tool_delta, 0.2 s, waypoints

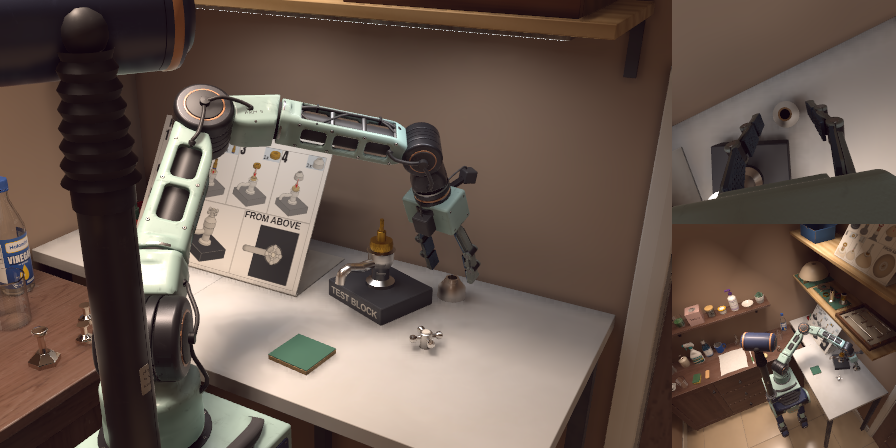R 217 621 1258, 28 91 32, 75 0 -66, 75. Base. Camera 689, 0 39 92, 100 0 0

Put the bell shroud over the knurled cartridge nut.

R495500512500500500500 B500500500
